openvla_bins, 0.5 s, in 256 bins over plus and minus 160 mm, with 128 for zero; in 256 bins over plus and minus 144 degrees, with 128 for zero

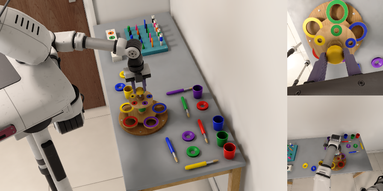R -19 -28 1759, 10 74 67, 97 -21 8, 34. Base. Camera 1334, -10 -74 -67

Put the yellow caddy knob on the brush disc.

129 138 137 128 128 128 62 128 128 128
